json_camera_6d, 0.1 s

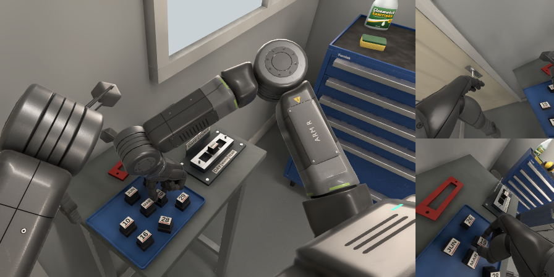R -118 135 758, -17 82 55, 56 -38 73, 8, tips 15 29 124, 15 61 125, 6 43 72, -10 41 63, -21 39 58. L -246 95 454, -6 73 68, 92 30 -24, 96, tips 15 12 123, 21 -106 124, 4 -106 125, -13 -107 122, -28 -104 102. Camera 662, 6 -73 -68
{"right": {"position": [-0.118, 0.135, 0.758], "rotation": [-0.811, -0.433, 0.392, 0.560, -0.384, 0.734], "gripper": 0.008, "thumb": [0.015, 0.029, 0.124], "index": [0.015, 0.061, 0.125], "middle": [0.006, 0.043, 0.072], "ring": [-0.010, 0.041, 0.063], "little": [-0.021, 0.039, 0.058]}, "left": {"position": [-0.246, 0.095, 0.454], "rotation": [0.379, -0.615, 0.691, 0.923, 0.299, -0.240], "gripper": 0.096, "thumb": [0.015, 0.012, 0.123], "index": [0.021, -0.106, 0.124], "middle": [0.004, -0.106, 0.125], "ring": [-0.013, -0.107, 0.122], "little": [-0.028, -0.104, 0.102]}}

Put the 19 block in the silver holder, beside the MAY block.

{"right": {"position": [-0.117, 0.128, 0.752], "rotation": [-0.812, -0.433, 0.393, 0.560, -0.383, 0.735], "gripper": 0.000, "thumb": [0.016, 0.039, 0.122], "index": [0.016, 0.053, 0.123], "middle": [0.006, 0.043, 0.069], "ring": [-0.010, 0.041, 0.060], "little": [-0.021, 0.040, 0.056]}, "left": {"position": [-0.246, 0.095, 0.454], "rotation": [0.379, -0.614, 0.692, 0.923, 0.300, -0.240], "gripper": 0.096, "thumb": [0.015, 0.012, 0.123], "index": [0.021, -0.106, 0.124], "middle": [0.004, -0.106, 0.125], "ring": [-0.013, -0.107, 0.122], "little": [-0.028, -0.104, 0.102]}}
